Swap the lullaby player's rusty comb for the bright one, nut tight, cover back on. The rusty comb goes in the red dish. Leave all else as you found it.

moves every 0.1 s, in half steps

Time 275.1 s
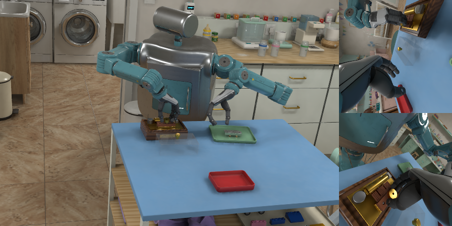C523 R516699700499600500592501538029t515524624i524568625m507568625e442650733 L572687675517582445596499528041t515481625i524425625m506425625e646671737

R499500498499604498500t500501500m500501500
R501498497499592498500e461424533
R502498499498582496500
R500498500498572496500e512402528 Le500502500
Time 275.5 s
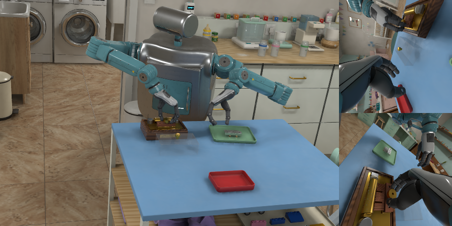C523 R516699699499600500595501470030t515524624i524569625m507569625e433635739 L572687675517582445596499528041t515481625i524425625m506425625e646671737

R500500500501566497500
R500500500502562499500
R501500502500562500500e541442515
R500500500500568500500e521488498
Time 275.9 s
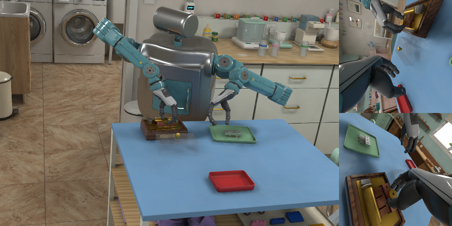C523 R516700700499600500572501430030t515524624i524569625m507569625e441618744 L572687675517582445596499528041t515481625i524425625m506425625e646672737

R501500497499572498500e505522484
R500498496499580498500e518526478
R501498497500596500500
R501498497500608500500
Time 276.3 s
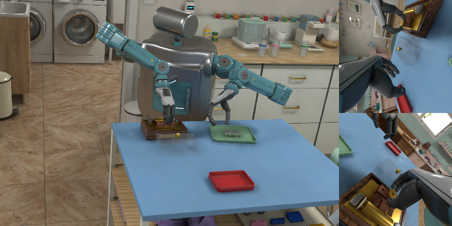C523 R516700699500600501519501402030t515524624i524569625m507569625e446621740 L572687675517582445596499528041t515481625i524425625m506425625e646672737

R500500500500612500500
R500500500498614501500e587530472
R500500500498614501500e568576462
R499502503500596500500e551588463
